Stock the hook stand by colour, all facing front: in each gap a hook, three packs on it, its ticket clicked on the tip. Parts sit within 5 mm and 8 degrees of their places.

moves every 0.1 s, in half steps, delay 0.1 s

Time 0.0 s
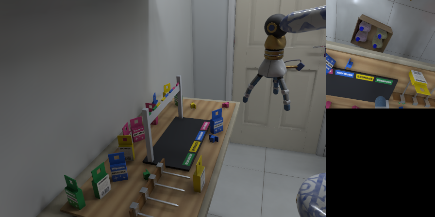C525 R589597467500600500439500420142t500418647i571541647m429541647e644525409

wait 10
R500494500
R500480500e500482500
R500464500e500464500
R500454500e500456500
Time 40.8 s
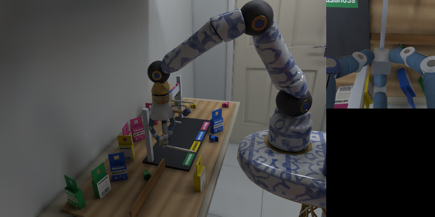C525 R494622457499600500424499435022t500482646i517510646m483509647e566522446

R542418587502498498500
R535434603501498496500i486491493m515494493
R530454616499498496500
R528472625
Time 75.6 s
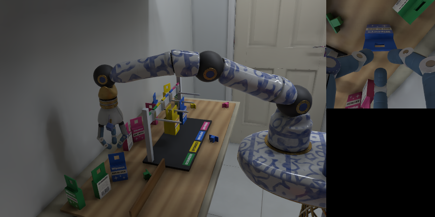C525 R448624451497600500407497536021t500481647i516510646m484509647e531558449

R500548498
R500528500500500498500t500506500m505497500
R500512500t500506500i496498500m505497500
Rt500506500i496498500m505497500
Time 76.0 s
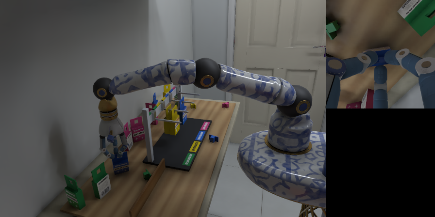C525 R448633451500600500406500535011t500487647i513507646m489506647e529563449

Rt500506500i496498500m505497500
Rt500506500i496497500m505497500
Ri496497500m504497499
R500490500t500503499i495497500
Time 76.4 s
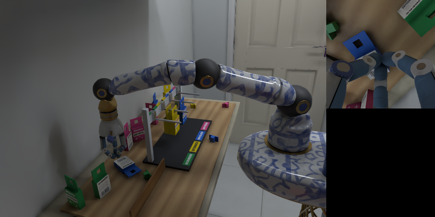C525 R447634450500600500406500535001t500493648i509505647m493505648e529563449

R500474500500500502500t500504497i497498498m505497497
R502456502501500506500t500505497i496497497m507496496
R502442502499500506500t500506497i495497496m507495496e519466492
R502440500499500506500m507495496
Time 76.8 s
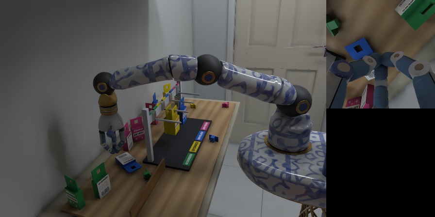C525 R448627451497600500407497535000t500494647i507504647m494504648e530560449

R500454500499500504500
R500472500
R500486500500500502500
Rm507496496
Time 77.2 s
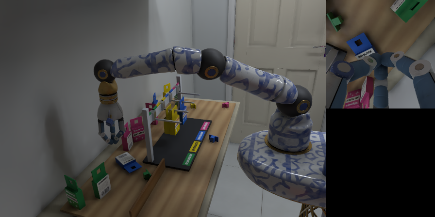C525 R448618450494600499407495535000t500494647i507504647m494504648e532556448

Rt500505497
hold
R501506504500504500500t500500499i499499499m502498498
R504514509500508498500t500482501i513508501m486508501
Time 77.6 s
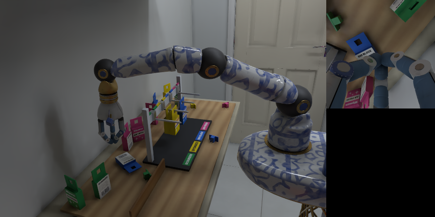C525 R448618451494600500407494536000t500494647i507504647m494504648e533555448

R507520513500512498500t500464501i529517501m469518501
R507522515500514498500t500463500i533519500m465520500
R509520514500514498500t500474498
R509522514500514500500m487507498
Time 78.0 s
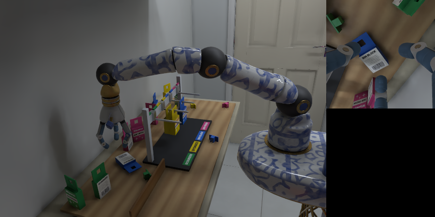C525 R449622453495600500410496544065t500458648i534520648m466521648e533555448

R507522513500514500500
R507520513500514498500t500499500m499500499
R507520513500514498500
R507522515500514498500
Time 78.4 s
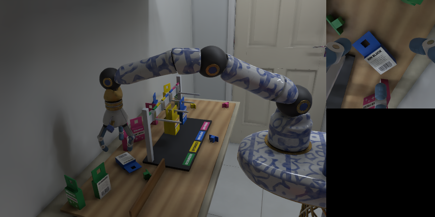C525 R451627456496600500416497554081t500451647i542524647m458524647e533554448

R509522514500512498500
R507520515500512500500
R507520515500514500500
R509520514500514498500
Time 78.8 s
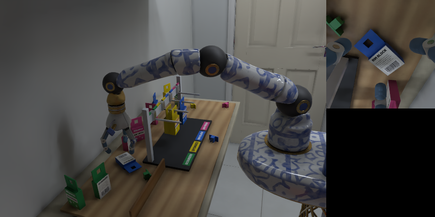C525 R452632459497600500421497562081t500451647i542524647m458524647e533554449

R507522513500514498500
R507522513502514498500
R509522514502514498500
R509522514500514500500
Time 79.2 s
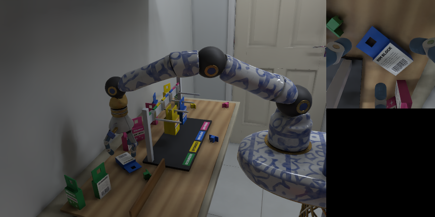C525 R454637462499600501428499570081t500451647i542524647m458524647e533554449

R507522515500514500500
R507522515500514498500
R507522513500512498500
R507520513500512500500
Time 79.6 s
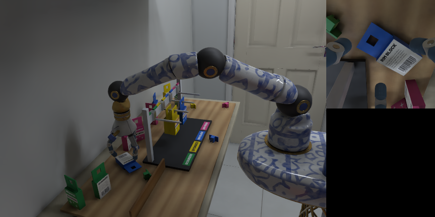C525 R456642465499600500436499577081t500451647i542524647m458524647e532555449

R506514509500510500500
hold
hold
hold
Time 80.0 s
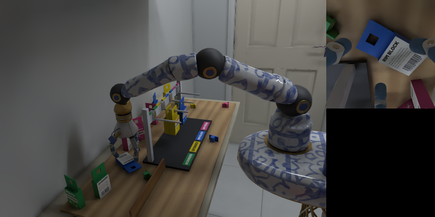C525 R457644467500600500440500580081t500451647i542524647m458524647e532556450

R500518500
R500538498500500498500
R500546498
R500546498
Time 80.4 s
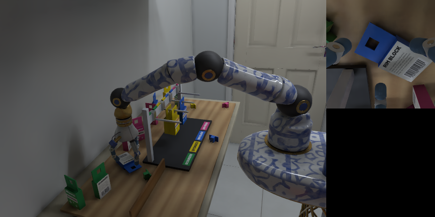C525 R457650466501600500440500580081t500451647i542524647m458524647e531558450

R502540500
R500532500
R500518500
hold
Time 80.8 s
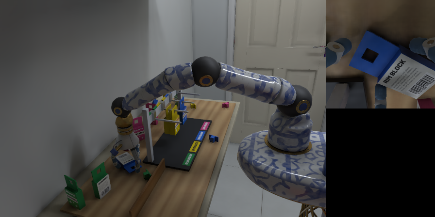C525 R457658466501600500440500580081t500451647i542524647m458524647e529562450

hold
Rt500503500i498499500m502499500
Rt500505500i496498500m504497500
Rt500505500
Rt500505500i496497500m504497500
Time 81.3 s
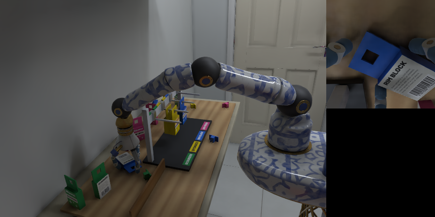C525 R457658466500600500440500580077t500454647i541524647m460523647e529562450

Rt500505500i496497500m504498500
Rt500505500i496497500m505498500
Rt500505500i495498500m505498500
Rt500501500i499500500m501500500
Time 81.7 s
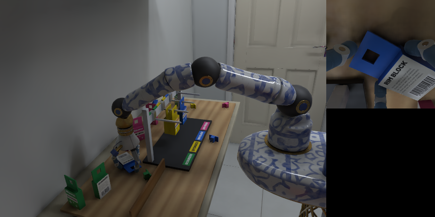C525 R457658466500600500440500580066t500460647i536520647m464521647e529562450

Rt500504499i494497499m505497499
Rt500509498i489494497m511493497
Rt500512497i484491496m515491496
hold
hold
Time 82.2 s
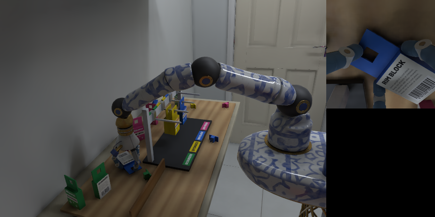C525 R457658466500600500440500580057t500467646i534517646m466517646e529562450

hold
R500482500
R500460498
R501442494496502501500
R499432484492504502500
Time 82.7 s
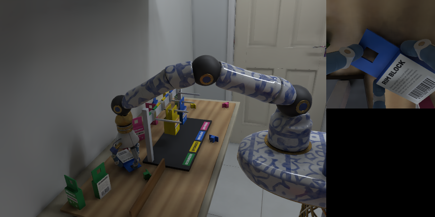C525 R457654466500600500440500580057t500467646i534517646m466517646e530560450

R500438465483508506500
R502446444474514510500
R512452432466522514500
R522456425460526513500
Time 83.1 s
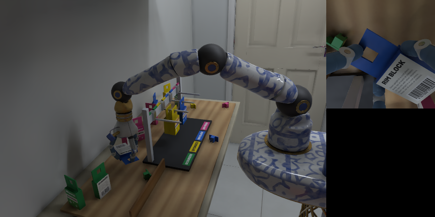C525 R456641458495599488445508583057t500467646i534517646m466517646e535551451

R537460428456528512500e552434511
R547464432455528510500
R554468437455528508500
R560472440452528504500
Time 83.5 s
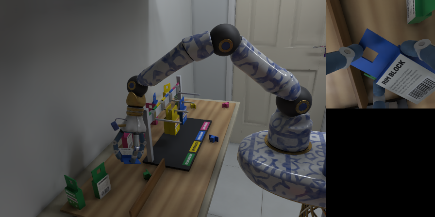C525 R463632442481590461461530587057t500467646i534517646m466517646e546537453

R563476441451528503500
R563480441451526501500
R563488443449522499500
R562494445449520499500
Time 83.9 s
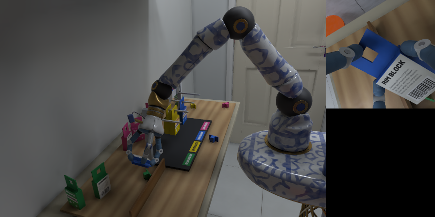C525 R476626428467571438478558578057t500467646i534517646m466517646e556528460

R560500448448518497500
R557508451446516496500
R547514455446514496500
R537518463447512493500e441552519
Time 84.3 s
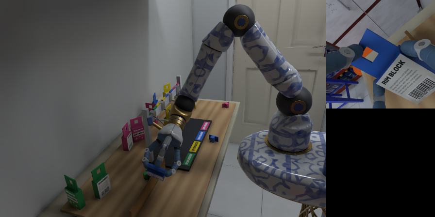C525 R489625415458544420488584552057t500467646i534517646m466517646e556528465

R525520472447506491500
R512524481449502491500
R499528496457500491500
R492532502467496491500
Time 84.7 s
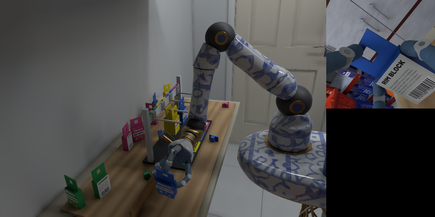C525 R494629408454513412496598517057t500467646i534517646m466517646e542542471

R495538503480496494500
R498538500491498498500
R500524500
hold
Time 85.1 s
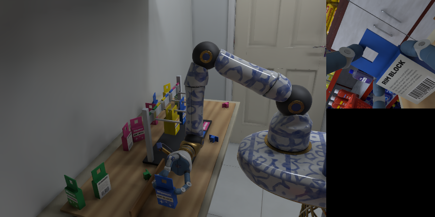C525 R493636409456500410500600500057t500467646i534517646m466517646e533557476

hold
hold
R500508500498500500500
R500516500497500503500
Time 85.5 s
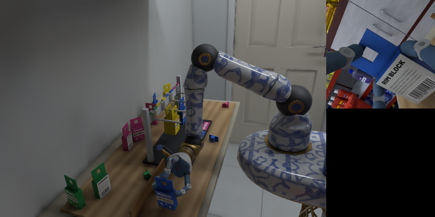C525 R493637409456500410500600500057t500467646i534517646m466517646e533558476

R500518502495500503500
R500520502495500503500
R500520502495500503500
R500516502495500503500t500504499i490496498m511497498
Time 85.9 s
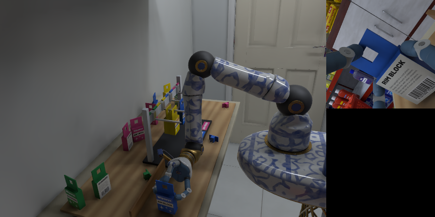C525 R493642409456495410497600496057t500467646i534517646m466517646e530564477

R502510500t500501499i496499499m504499499
Rt500499500i501500500m499500500
R500500500t500499500i501501500m499501500
Rt500498500i501502500m498502500
Rt500497500i501502500m498502500
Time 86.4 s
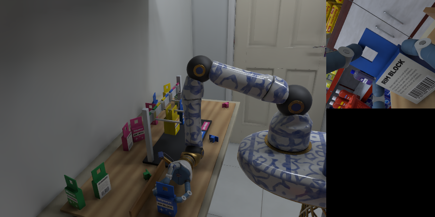C525 R493643409457493410496600494060t500465645i536517646m464517646e529568478

Rt500492500i504504500m495504500
Rt500488501i507506500m493506500
Ri506505500m495505500
Ri503503500
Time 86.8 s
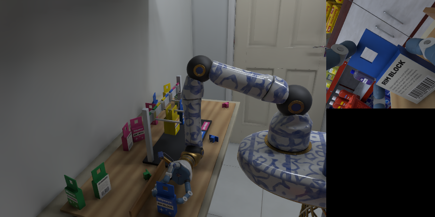C525 R493643409457493410497600494076t500455646i541522646m459522646e529568478

Rm500502500
Rt500499500i500501500
Rt500499500
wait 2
R506498511507500496500
R511496524517500492500
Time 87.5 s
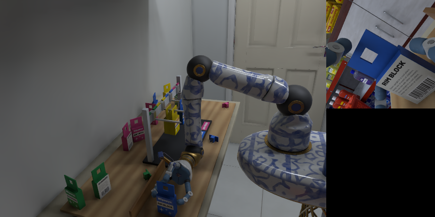C525 R493643409457494410497600495081t500452646i542524646m458524646e529568478

R518494537524500489500
R520492543528500486500t500503500i497499500m502498500
R519492539528500488500t500508500i492496500m507496500e537428484
R517492529528500488500t500512500i489494500m510494500
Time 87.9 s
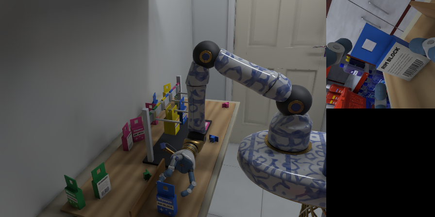C525 R497643417456514411506599513078t500453647i541524646m459524646e534556478

R518492527532500487500t500512500i490494500m510494500
R522488526538498487500t500512500i490494500m510494500
R526478515543496492500t500512500i490494500m510494500
R525472501547492498500t500512500i490494500m510494500
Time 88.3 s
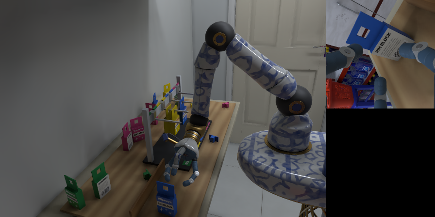C525 R501641423459540418514592538050t500468647i529517646m471517646e545540472

R517464486549486501500t500511500i490494500m510494500
R507458478552482503500t500505500i496498500m508495500
R498454474552476503500t500504500i496498500m504498500
R490454474552472503500i498499499
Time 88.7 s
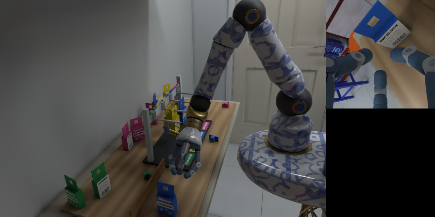C525 R505634420467567434507572569027t500479647i520511647m481510647e564523461

R482456473550470503500t500505498i493496497m505498497
R479460472548468502500t500501500i499499500m501500500
R477464470547464498500t500504498i495497498m505497498
R473470471546464496500t500507497i492496496m509495496
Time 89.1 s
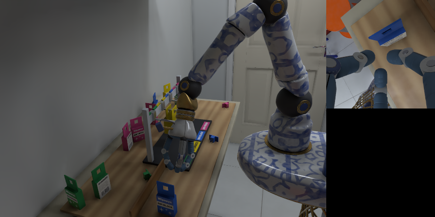C525 R501625415479587456486542590020t500483646i516509645m484509645e576518453

R472474473546462494500t500498501i501501501m499500501
R472478473545460492500
R472482473541462491500
R474484475535466490500
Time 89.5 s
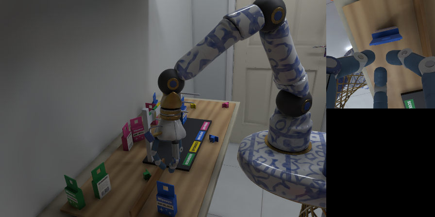C525 R495620410493598483461513591019t500482646i515509646m485508646e571521442

R482488482527474492500
R487492488517482494500
R495496495507490496500
hold
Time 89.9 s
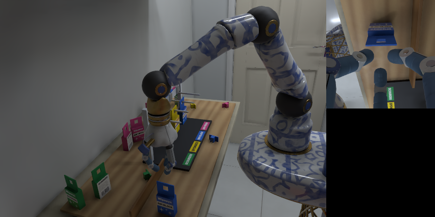C525 R492617407500600500446500584021t500481647i516510646m484509646e564527434

R500500500
hold
R500504500
R500518500
R500536500
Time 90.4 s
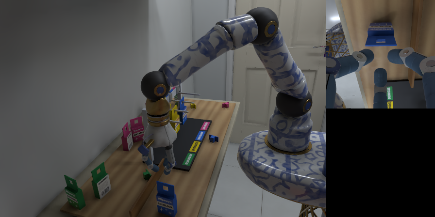C525 R492618406500600500445500584021t500481647i516510646m484509646e563528434

R500554500500498500500
R500562500t500503500i498499500m502499500
R500554500t500505500i496498500m504498500
R500538500t500505500
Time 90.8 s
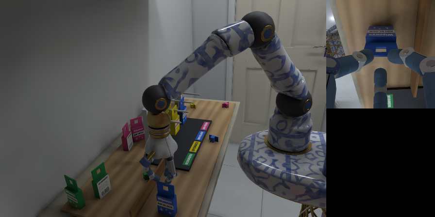C525 R492628406500600500444500583021t500482647i516510646m484509646e560530432

R500520500t500505500i496497500m504498500
R500506500t500505500i496497500m504498500
Rt500505500i496497500m504498500
Rt500505500i496498500m504498500
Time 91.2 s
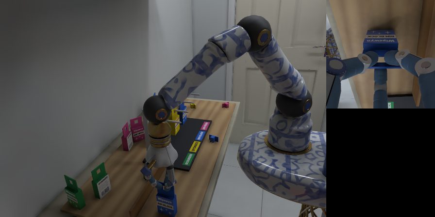C525 R492634406500600500445500583009t500488647i512507646m488507647e558532431

Rt500506500i496498500m500499500
R500496500t500500499i495498500
R500482500t500499499i495497500m500500499
R500466500t500504498i497498498m505497498
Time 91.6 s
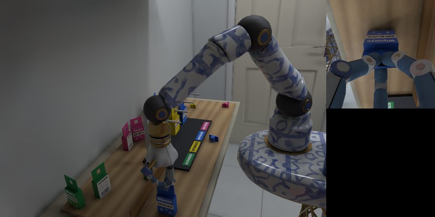C525 R492634406500600500444500583004t500492647i508505647m489507647e558532431

R502448500t500509497i494497495m509495496
R500438500t500512495i490495492m513493493
R500446502
R500462502500500500500
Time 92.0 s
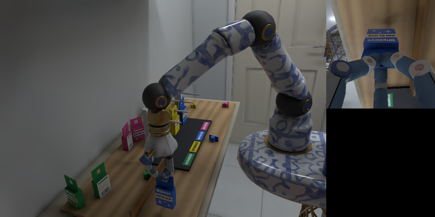C525 R492623406500600500444500583001t500494647i507504646m490506647e562529433

R500480500m512492493
hold
hold
hold
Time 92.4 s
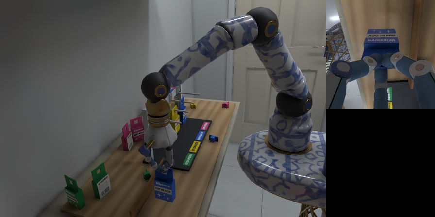C525 R492618406500600500444500583000t500494646i506504646m490506647e563528434

R507498521500490500500
R516498544500478500500
R527494574498464498500
R536494597498454498500
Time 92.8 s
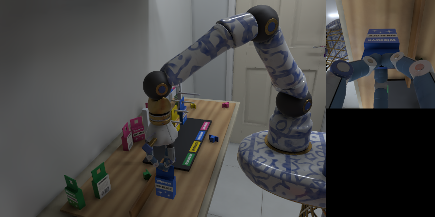C525 R493618411500600500438500578000t500494646i506504646m490506647e565526436

R541492612498448498500
R546490617500444498500
R551490618500444498500m511492493
R553488617500444500500
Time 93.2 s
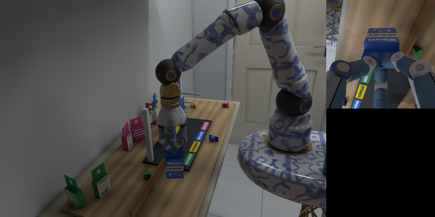C525 R502617434501600498413502550000t500494646i506504646m490506647e573519449

R554486617500446500500
R554486617502448500500
R554488617502450500500
R553490617502452500500
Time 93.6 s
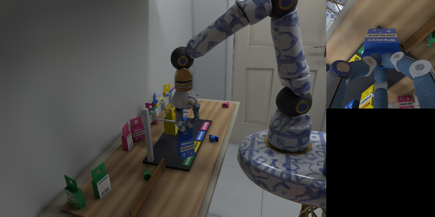C525 R514614459500600498401501511000t500494646i506504646m490506647e586514457

R549492620502452500500
R546494623502452502500
R540496624505454503500
R537500623505456503500
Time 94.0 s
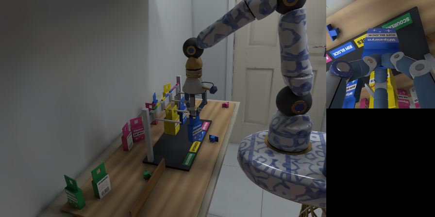C525 R525613484500600498403499475000t500494646i506504646m490506647e593513461

R532504616505458503500
R525506605505462503500
R518504582505470503500
R512502555504480501500
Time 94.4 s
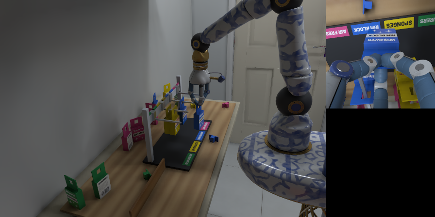C525 R532613509497600500416497446000t500494646i506504646m490506647e592513465

R504500528
R500500510502498500500
R500500500m510491493
hold
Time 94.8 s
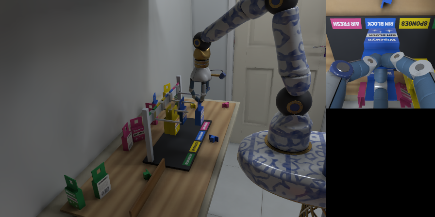C525 R534614516496600501421498438000t500494646i506504646m490506647e590514467

R496500501
R479502507502502500500
R462504513504504501500e467508501
R447502518505502505500e460510503
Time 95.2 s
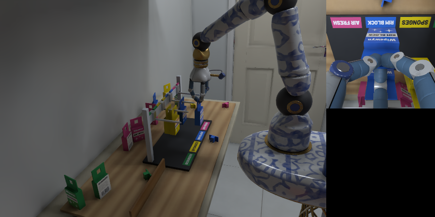C525 R532614517497600502421498439000t500494647i506504646m490506647e588514468

R441500521506500509500
R446500522504500509500
R451500521504500509500
R461500517504500509500
